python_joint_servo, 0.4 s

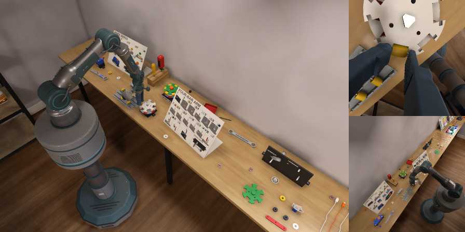R joints 52 64 97 -10 27 -108, 329 -410 905, -15 7 -99, -90 40 17, 27. Torso joints 426. Base. Camera -943 -486 2235, 64 -9 -77, -16 -99 -1
arm.servo_j([0.901, 1.118, 1.699, -0.176, 0.476, -1.891])
arm.gripper.move(0.027)
torso.move(0.426)
base.move(0.000, 0.000, 0.000)

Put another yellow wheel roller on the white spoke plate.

arm.servo_j([0.810, 1.087, 1.740, -0.063, 0.478, -1.667])
arm.gripper.move(0.029)
